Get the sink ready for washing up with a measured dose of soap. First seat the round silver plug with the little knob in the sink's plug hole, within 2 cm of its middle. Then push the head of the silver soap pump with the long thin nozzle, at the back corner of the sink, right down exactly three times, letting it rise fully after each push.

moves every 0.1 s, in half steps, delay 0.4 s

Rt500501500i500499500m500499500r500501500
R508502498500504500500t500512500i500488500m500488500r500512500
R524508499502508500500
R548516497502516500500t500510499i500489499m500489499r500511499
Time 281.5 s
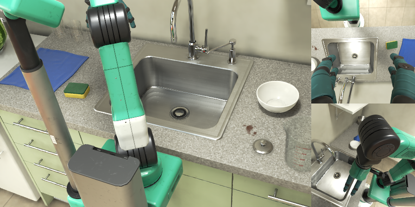C541 R445653528500600500409500541126t518426647i518574647m482574647r482426647e458615458

R572526496504526500500t500507499i500490499m500490499r500510499
R592534495506534500500t500506500i500489500m500489500r500511500
R602540493506538498500t500505500i500488500m500488500r500512500
R605546492506540498500t500506500i500488500m500488500r500512500
R605550492508540496500t500507500i500488500m500488500r500512500
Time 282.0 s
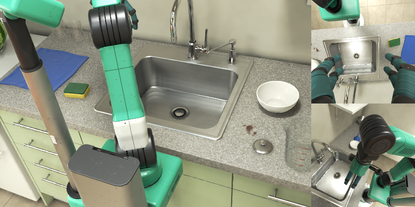C541 R451655528500600501412499548105t518439647i518560647m482560647r482440647e459615456

R603554489508540494500t500508500i500488500m500488500r500512500
R601556485508540492500t500509500i500488500m500488500r500512500
R601558481508540492500t500509500i500494500m500494500r500506500
R599560477506540492500t500509500i500495500m500495500r500505500
R598560471507540490500t500512500i500496500m500496500r500504500
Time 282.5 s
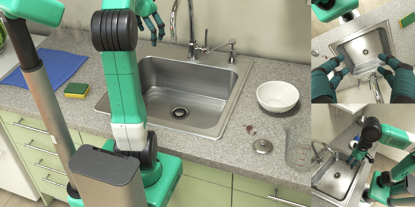C541 R476666526502600507432496573078t518449646i518543647m482543647r482457647e463614449

R594560469507540488500t500503500i500494499m500494499r500506499
R590558461505540488500t500513497i500477494m500477494r500523494
R588556457503540488500t500504499i500495499m500495499r500505499
R589556451501540488500t500515497i500485496m500485496r500515496
R585554446501538488500t500498502i500512503m500512503r500488503
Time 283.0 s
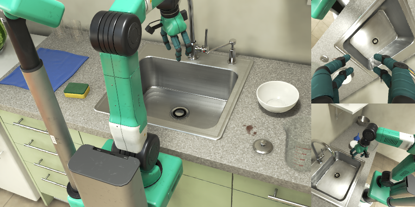C541 R504682520512599511464494593051t518465647i518532646m482532646r482468646e464613445

R583552442499538488500
R581550438499540488500
R582550436497540488500
R580548432495540488500
R578546428495540490500
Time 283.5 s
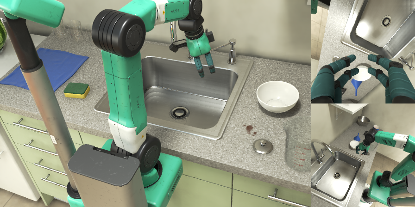C541 R523695509522597507492494600033t518473646i518522645m482522645r482478645e465614446

R578546426495538490500
R576546424492538492500
R576546424492536494500
R574548424492534494500
R572552424494532496500
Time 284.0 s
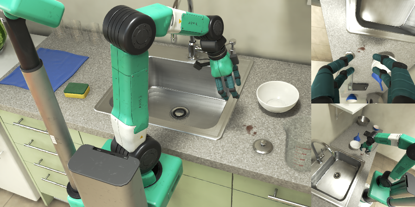C541 R543707492531595495526496597046t518469647i518531647m482531647r482469647e471614449

R562556431494528496500
R551556447496520498500
R532546466498512498500
R517532483
R506518494500502498500
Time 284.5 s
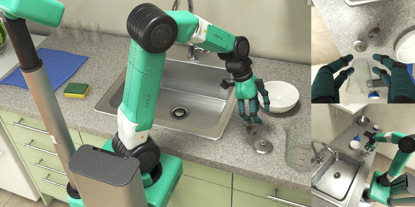C541 R561719472531593482553499585046t518469647i518531647m482531647r482469647e485617454

R502510498
hold
hold
hold
R500514500t500505500i500495500m500495500r500505500
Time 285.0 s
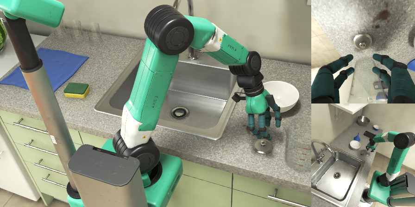C541 R567727466530593478559499581046t518469647i518531647m482531647r482469647e495620455

R502528498500502500500
R502550496t500506500i500495500m500495500r500505500
R504562496t500506500i500495500m500495500r500505500
R502558496t500506500i500495500m500495500r500505500
R500544498t500506500i500495500m500495500r500505500
R500522500500500500500t500506500i500495500m500495500r500505500
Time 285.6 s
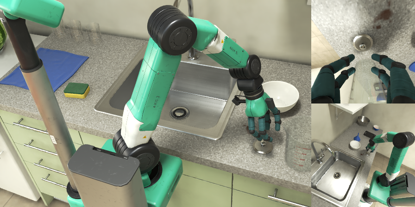C541 R567733465530593478560499580037t518474647i518527647m482527646r482473647e498622457

Rt500506500i500495500m500495500r500505500
Rt500506500i500495500m500495500r500505500
Rt500506500i500495500m500495500r500505500
Rt500500499i500500499m500495500r500505500
Rt500499499i500500499m500495500r500505500
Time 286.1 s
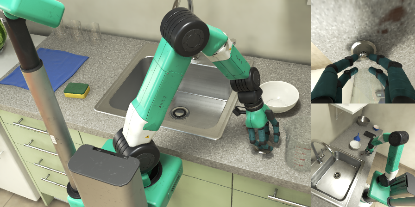C541 R567742465530593478560500580022t518483647i518520647m482520647r482480647e504625459

Rm500495500r500505500
Rm500495500r500505500
Rm500495500r500505500
Ri500501500m500495500r500505500
Rm500495500r500505500
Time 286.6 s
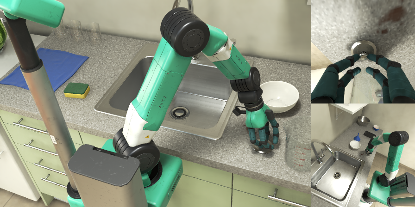C541 R567742465530593478560500580020t518484647i518519646m482513647r482487647e505625459

Rt500502500i500497500m500497499r500503499
Rt500507498i500490497m500492496r500508496
Rt500512495i500484494m500486492r500514492
Rt500512495i500483494m500485492r500516492
hold
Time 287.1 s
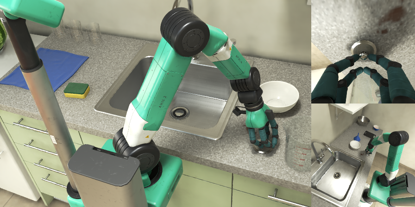C541 R567742465530593478560500580020t518484647i518520646m482507647r482493647e505625459

Rm500485493
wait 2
R500496500
R500488500
R500474500
R500460500
R500448500
